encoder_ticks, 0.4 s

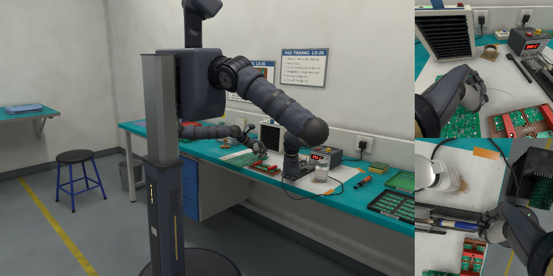R joints 20 60 -59 113 44 -56 165, 419 -222 41, 40 69 -60, -15 -60 -79, 2, tips 15 37 124, 24 56 126, 6 51 125, -10 43 56, -22 42 51. L joints 8 13 -37 93 5 -42 64, 510 4 28, 11 -58 -81, -98 -19 0, 0, tips 17 -42 107, 19 -51 108, 7 -45 62, -10 -43 56, -22 -42 51. Torso joints 756. Base. Camera -665 -1005 579, 59 76 -28, 79 -62 -1
2278,2729,1381,3335,2553,1408,3924,2,15,37,124,24,56,126,6,51,125,-10,43,56,-22,42,51,2137,2198,1631,3107,2102,1566,2780,0,17,-42,107,19,-51,108,7,-45,62,-10,-43,56,-22,-42,51,756,0,0,2048

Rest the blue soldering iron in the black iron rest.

2278,2729,1381,3335,2552,1408,3924,9,15,33,123,24,60,126,6,56,125,-10,43,56,-21,42,51,2137,2198,1631,3108,2102,1565,2780,0,18,-47,103,20,-46,105,7,-45,63,-10,-43,56,-21,-41,51,756,0,0,2048
